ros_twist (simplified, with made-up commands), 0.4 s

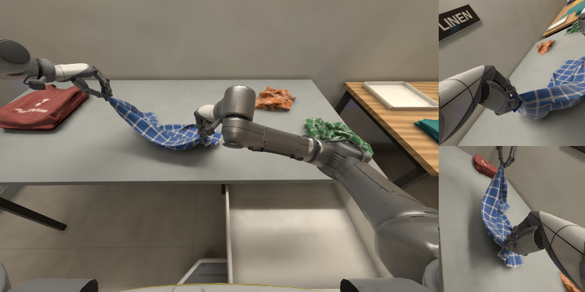R 563 54 942, 10 8 -99, 75 65 13, 0, tips 18 47 135, 28 57 137, 6 52 134, -12 51 132. L 684 427 1030, 24 -19 -95, -74 60 -31, 0, tips 18 -44 133, 25 -60 135, 6 -59 135, -11 -55 131. Base. Head 0 49. Camera 134 2 1366, 66 0 -75, 0 -100 0

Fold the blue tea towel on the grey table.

right_twist: {linear: {x: 0.005, y: -0.077, z: 0.133}, angular: {x: 0.14, y: -0.16, z: -0.04}}
right_gripper: {position: 0.000}
right_thumb: {thumb_x: 0.000, thumb_y: 0.000, thumb_z: 0.000}
right_index: {index_x: 0.000, index_y: 0.000, index_z: 0.000}
right_middle: {middle_x: 0.000, middle_y: 0.000, middle_z: 0.000}
right_ring: {ring_x: 0.000, ring_y: 0.000, ring_z: 0.000}
left_twist: {linear: {x: -0.043, y: -0.044, z: 0.073}, angular: {x: -0.07, y: -0.08, z: 0.14}}
left_gripper: {position: 0.000}
left_thumb: {thumb_x: 0.000, thumb_y: 0.000, thumb_z: 0.000}
left_index: {index_x: 0.000, index_y: 0.000, index_z: 0.000}
left_middle: {middle_x: 0.000, middle_y: 0.000, middle_z: 0.000}
left_ring: {ring_x: 0.000, ring_y: 0.000, ring_z: 0.000}
cmd_vel: {linear: {x: 0.000, y: 0.000}, angular: {z: 0.000}}
head: {pan: 0.00, tilt: 0.00}
